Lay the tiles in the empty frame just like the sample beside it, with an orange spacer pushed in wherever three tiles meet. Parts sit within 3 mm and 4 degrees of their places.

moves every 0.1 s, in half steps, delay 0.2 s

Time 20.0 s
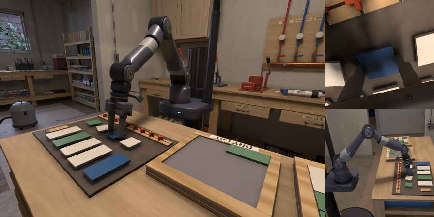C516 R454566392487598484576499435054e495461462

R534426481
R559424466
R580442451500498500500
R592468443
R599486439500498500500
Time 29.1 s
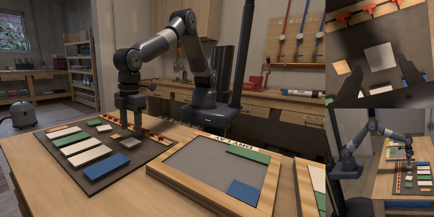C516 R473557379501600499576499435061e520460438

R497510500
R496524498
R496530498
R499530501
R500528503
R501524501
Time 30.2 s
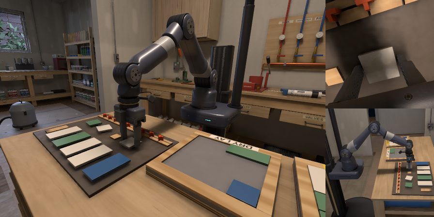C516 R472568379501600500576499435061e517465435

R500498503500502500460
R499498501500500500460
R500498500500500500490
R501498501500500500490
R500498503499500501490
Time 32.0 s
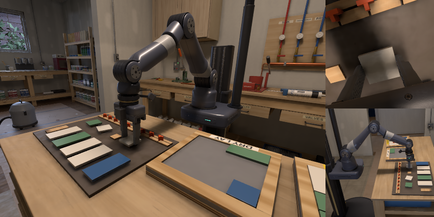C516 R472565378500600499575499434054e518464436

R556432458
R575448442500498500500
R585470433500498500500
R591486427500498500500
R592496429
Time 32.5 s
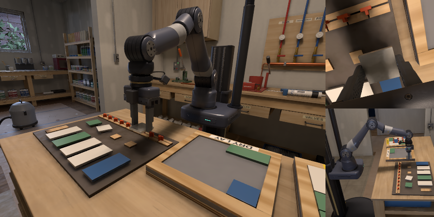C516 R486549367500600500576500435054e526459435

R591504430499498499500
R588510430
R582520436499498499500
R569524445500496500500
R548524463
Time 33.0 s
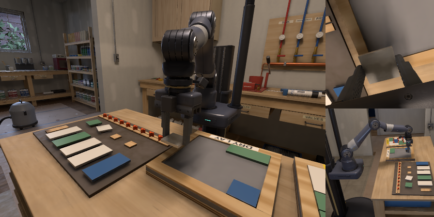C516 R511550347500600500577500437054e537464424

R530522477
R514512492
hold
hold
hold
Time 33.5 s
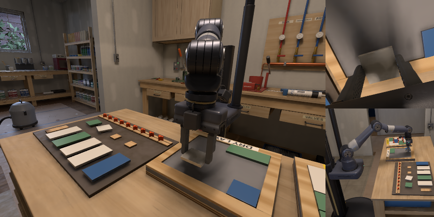C516 R521556339500600500578500438054e542472417

hold
hold
R497498503
hold
hold
R498496504
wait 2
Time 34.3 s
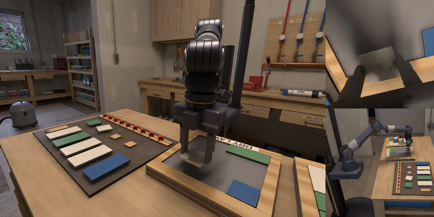C516 R520556339500600500578500438054e542472417

R501510504
R501520504
R501526504
R501526504
R500524503
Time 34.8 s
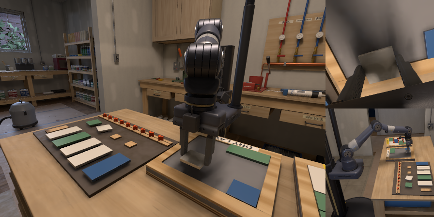C516 R520558339500600500578500438054e542473417

R500520503
R500514503
R499508501
R499504501
R499502501
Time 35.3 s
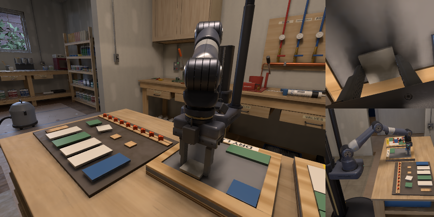C516 R520565339500600500578500438054e541475415

hold
hold
R500498503499500499510
R500498503499500499507
hold
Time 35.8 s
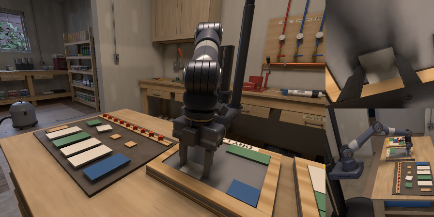C516 R520566339500600500578500438054e541476415

hold
hold
hold
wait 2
R500488503
R497474503
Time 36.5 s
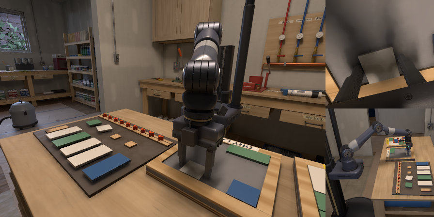C516 R520566339501600500578499438061e541475415

R489456505
R477442511499502501500
R444438523496502504500
R411446535494500506500
R389466542494500506500
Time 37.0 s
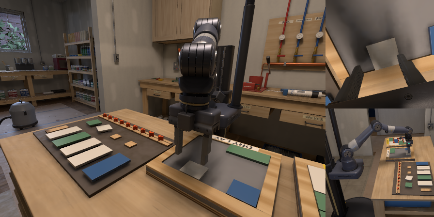C516 R516556341500600499578499437061e540472418

R381486544493502507500
R381494544490502507500
R380498545490502507500
R380502545491502508500
R380508545491502508500
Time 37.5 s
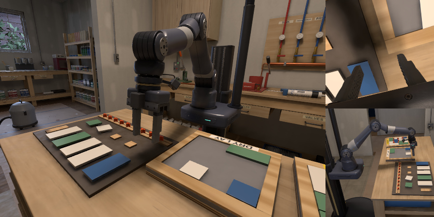C516 R485549352494599491577499436061e529466427

R390518541493502507500
R404528536493502507500
R430530525
R459524517497500503500
R481514509
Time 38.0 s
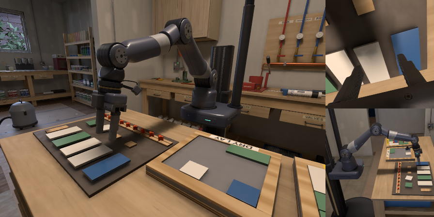C516 R455555362488598484576499435061e515469433

R496504504
hold
hold
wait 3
R503498500
hold
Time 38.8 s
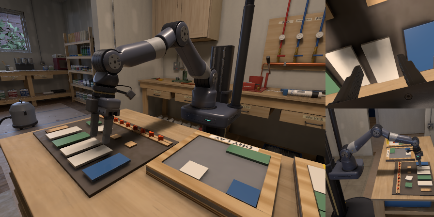C516 R451558363487598483576499435061e512472433

hold
hold
R494508497
R490520493
R492528494500502500500
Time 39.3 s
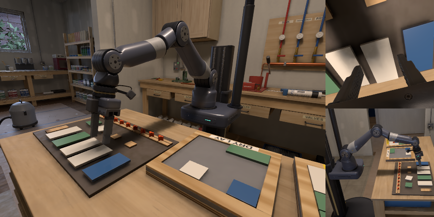C516 R451558363487598483576499435061e512472433

R496530496
R497526497
R499524499
R499516499
R500510500
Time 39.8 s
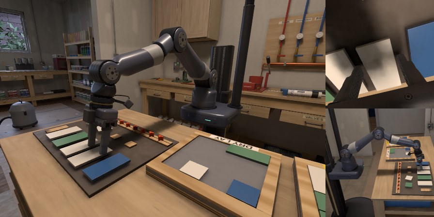C516 R450565361487598484576499435061e510478431

hold
hold
R499498501499500501460
R499498501499500501460
R500498503500500500460
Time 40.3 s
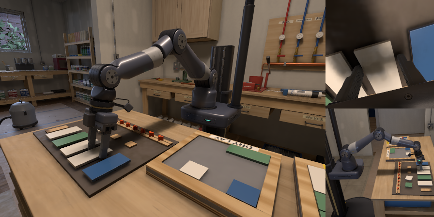C516 R449568361487598484576499435061e509479430

R501498501500500500490
R501498501500500500490
R501498501500500500490
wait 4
R500488503
R501478501
R506458500
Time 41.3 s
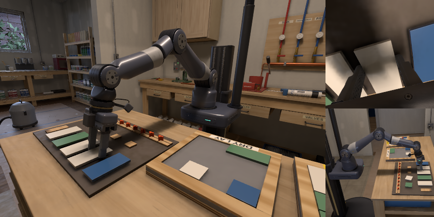C516 R449568361487598484576499435054e509479430

R516440499
R543428493
R574430485
R600446477500498500500
R612470473
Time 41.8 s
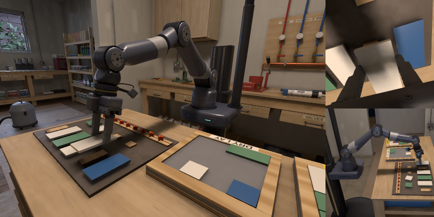C516 R456554359487598483576499435054e513472432

R618488473500498500500
R615496473
R620496472500498500500
R615496473
R617498475499498499500
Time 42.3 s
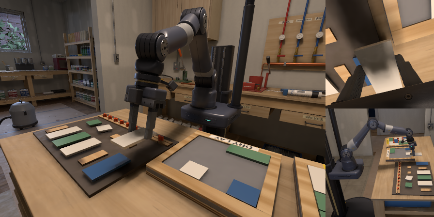C516 R487548351486598483577500436054e530460431

R618500473
R618504473500498500500
R614510475500498500500
R607520476
R590524481499498499500
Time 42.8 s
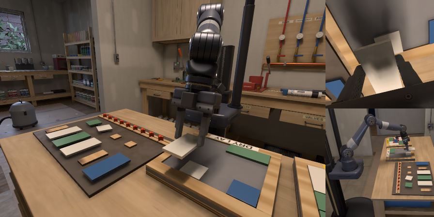C516 R520549343487598483578500437054e545457429

R567524486
R540518493
R518510496
hold
hold
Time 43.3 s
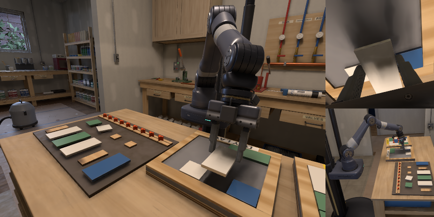C516 R539555339487598483578499438054e555459424

hold
hold
hold
R498498504
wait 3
R500508503
R501520504
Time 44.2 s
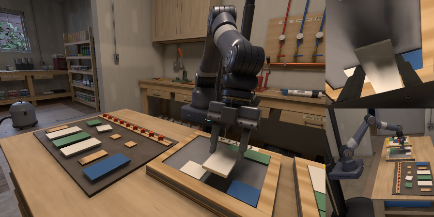C516 R539556339487598483578499438054e555460424

R501526504
R500524503
R500522503
R500520503
R500514503
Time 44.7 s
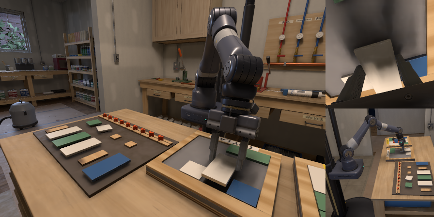C516 R539562339487598483578499438054e555462422

R500510503
R499504501
R497500500
hold
hold
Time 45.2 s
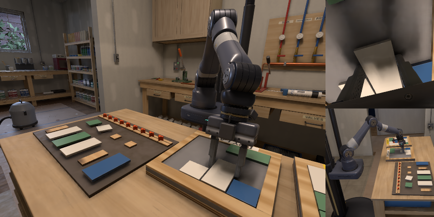C516 R539565339487598483578499438054e555463421

R500498503
hold
R500498503500500500510
R500498503500500500507
hold
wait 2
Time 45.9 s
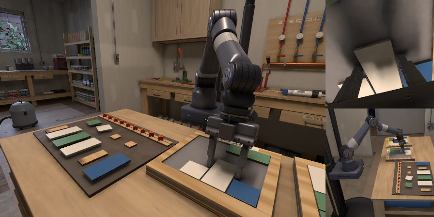C516 R539565339487598483578499438061e554464421

hold
R500488503
R498476504
R491458505
R479444509
R449442521
R419450533
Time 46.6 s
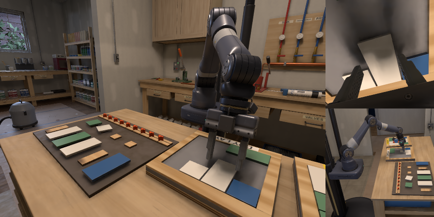C516 R537559339487598483578499438061e554461423

R399468541
R390484544500502500500
R387494544
R387498544
R386498545
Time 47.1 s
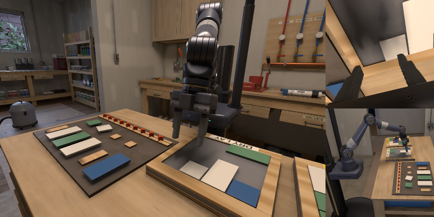C516 R513550348488598483578499437061e544455430

R390498544500502500500
R387498544
R386498545501502501500
R389498545
R390502544500502500500
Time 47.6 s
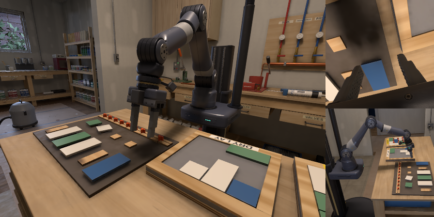C516 R481550360488598483577499436061e530456435

R387506544
R391512543499502501500
R400520540500502503500
R413524536
R439524525
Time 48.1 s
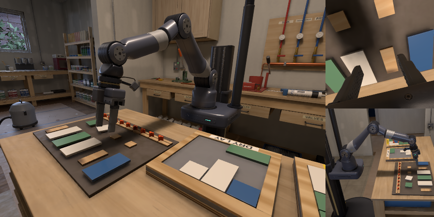C516 R451552372487598483576499435061e514463439

R460520516500502500500
R483510508
hold
hold
hold
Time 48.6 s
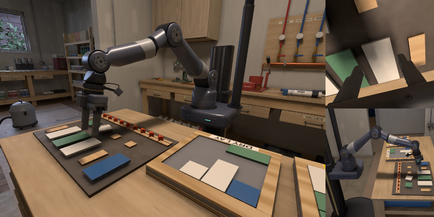C516 R438558376487598484576499435061e505472440

hold
hold
hold
R503498500
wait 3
R496510496
R490520490
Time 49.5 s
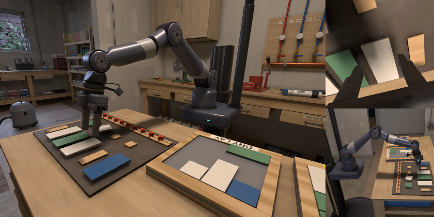C516 R438557376487598484576499434061e505472439

R490528490
R496530496
R499528499
R499524499
R499516499
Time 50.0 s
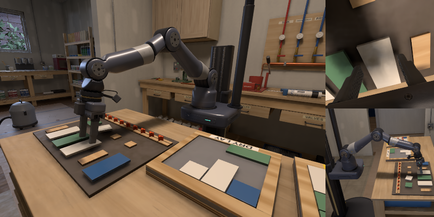C516 R437564374487598484575499434061e503477437

R500510500
R500502500
hold
hold
R501498501500500500460
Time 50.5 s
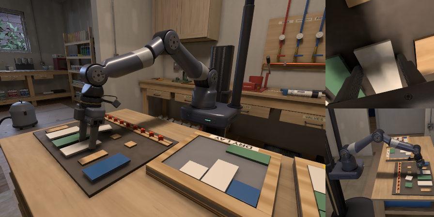C516 R436568373487598484576499434061e502479436

R501498501500500500460
R500498503500500500460
R500498503500500500490
R501498501499500501490
R501498501499500501490
hold
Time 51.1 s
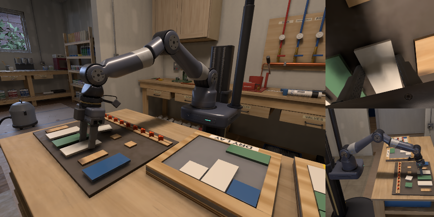C516 R436568374487598484576499434055e502479436

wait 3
R501490501
R501478501
R506454500
R517434498
R546422490
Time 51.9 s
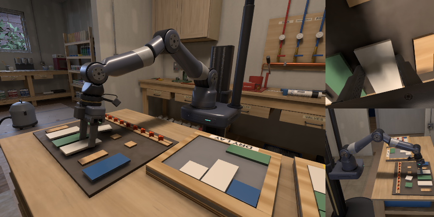C516 R436566374486598483576499434054e503478437

R578426481
R605446474501498499500
R617470472
R624488468
R627494468
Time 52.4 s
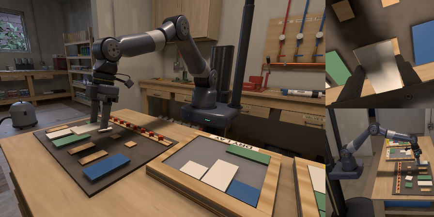C516 R452548369487598484576500435054e514464438

R624498471500498500500
R624498471
R624498468499498499500
R622498469
R624498471500498500500
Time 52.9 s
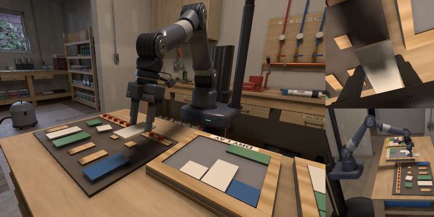C516 R487547360487598484577500436054e532454437

R624496471
R624498471
R625500469500498497500
R624506471
R618512470499498499500
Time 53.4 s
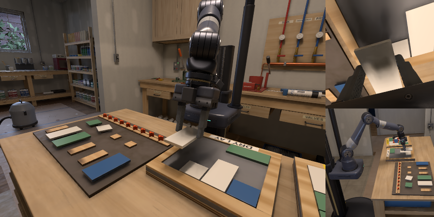C516 R521547351487598484577500436054e548451434

R614520472
R601524476
R574524482
R546518490
R521508496
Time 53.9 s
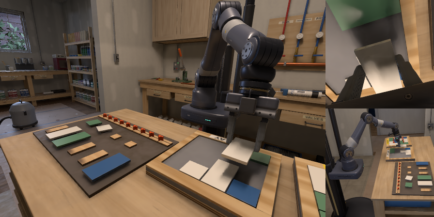C516 R553552343488598484578500438054e562455428

hold
hold
hold
hold
hold
R497498503
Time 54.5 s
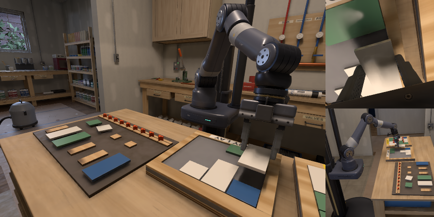C516 R559554341488598484578499438054e564457426

hold
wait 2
R498508504
R498520504499498501500
R498526504
R500526503
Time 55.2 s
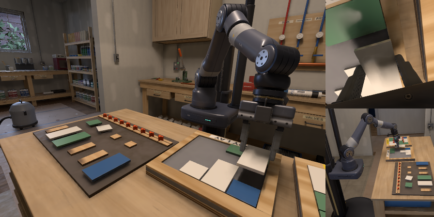C516 R559556341488598483578499438054e564458426

R499522501
R500520503
R500514503
R500510503
hold
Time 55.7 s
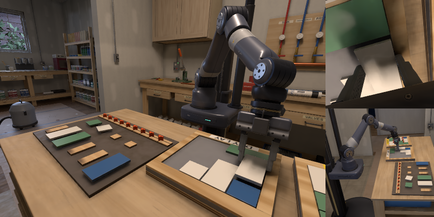C516 R559563341488598483579499438054e564460423

R501500501
hold
hold
hold
R499498501500500500510
R499498501500500500507
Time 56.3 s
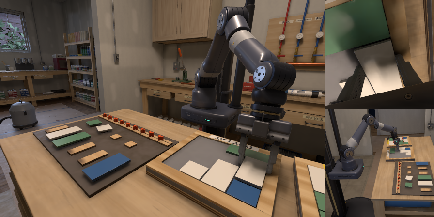C516 R559564341488598483579499438054e565461423

hold
hold
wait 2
R500488503
R497476503
R487456504
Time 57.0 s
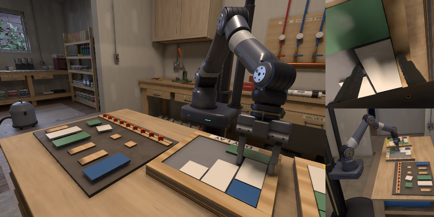C516 R559564341488598483579499438061e565461422

R467442506
R429444510
R394456513500502500500
R377476515
R372490517500502500500
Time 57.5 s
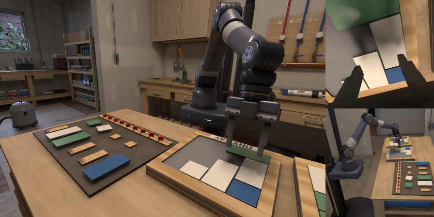C516 R548552342488598483579499438061e560456427

R369496516
R371498515500502500500
R367500516500504500500
R368500518
R369504516500502503500
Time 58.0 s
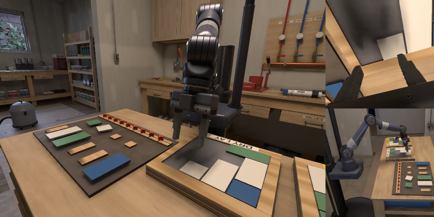C516 R512550346488598484577499437061e544456429

R374508515
R379518515500502500500
R392524514
R420528512499502501500
R450524509
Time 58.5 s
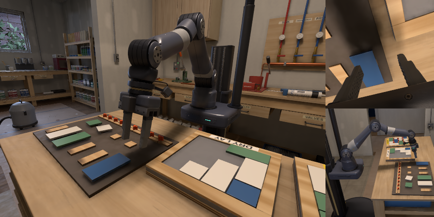C516 R477553350488598484576499435061e527465428

R477512505
hold
hold
hold
hold
hold
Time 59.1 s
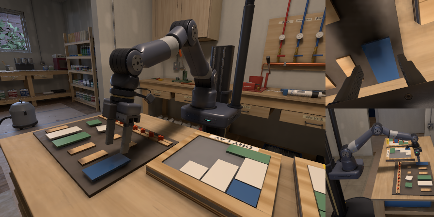C516 R468558351487598483576499435061e520472427

R501498501
hold
R501498501
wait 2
R496508496
R490520490
R492528491
R494528497
R496526498
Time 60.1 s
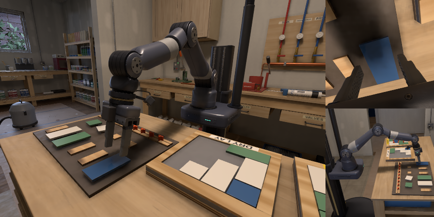C516 R467560350487598484576499435061e519474426

R496524498
R499516499
R500510500
hold
hold
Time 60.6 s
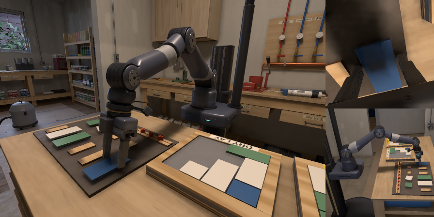C516 R466567348487598484576499435061e518479424

R500498503500500500460
R500498503500500500460
R500498503500500500460
R501498501500500500490
R500498503500500500490
